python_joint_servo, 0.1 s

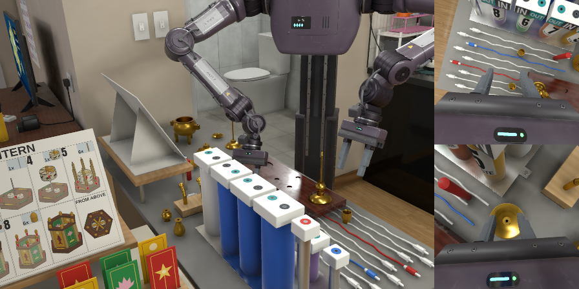R joints 62 41 -129 104 -6 -54 -57, 385 -160 54, 50 0 -87, 0 -100 0, 40. L joints 84 54 -112 110 -41 -21 -73, 491 166 213, 36 -21 -91, -50 -87 0, 50. Torso joints 878. Base. Camera 1552 199 733, -86 -33 -39, -34 94 -5
right.servo_j([1.085, 0.711, -2.254, 1.816, -0.101, -0.941, -0.988])
right.gripper.move(0.040)
left.servo_j([1.463, 0.946, -1.960, 1.926, -0.711, -0.374, -1.274])
left.gripper.move(0.050)
torso.move(0.878)
base.move(0.000, 0.000, 0.000)

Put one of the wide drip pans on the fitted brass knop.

right.servo_j([1.068, 0.704, -2.247, 1.800, -0.091, -0.940, -0.999])
